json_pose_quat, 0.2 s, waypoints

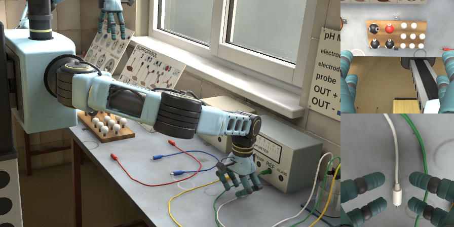R 491 -394 19, 0 0 -100, -10 99 0, 25, tips 19 -21 109, 19 21 109, -19 21 109, -19 -21 109. L 381 264 377, 0 0 -100, 0 -100 0, 112, tips 19 66 131, 19 -66 131, -19 -66 131, -19 66 131. Base. Camera -249 -1173 663, 50 79 -36, 85 -52 5
{"right": {"position": [0.491, -0.394, 0.019], "rotation": [0.001, 0.051, -0.999, 0.002], "gripper": 0.025, "thumb": [0.019, -0.021, 0.109], "index": [0.019, 0.021, 0.109], "middle": [-0.019, 0.021, 0.109], "ring": [-0.019, -0.021, 0.109]}, "left": {"position": [0.381, 0.264, 0.377], "rotation": [0.000, -1.000, 0.000, 0.001], "gripper": 0.112, "thumb": [0.019, 0.066, 0.131], "index": [0.019, -0.066, 0.131], "middle": [-0.019, -0.066, 0.131], "ring": [-0.019, 0.066, 0.131]}, "base": [0.000, 0.000, 0.000]}

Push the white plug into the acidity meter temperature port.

{"right": {"position": [0.492, -0.395, 0.012], "thumb": [0.019, -0.020, 0.110]}}
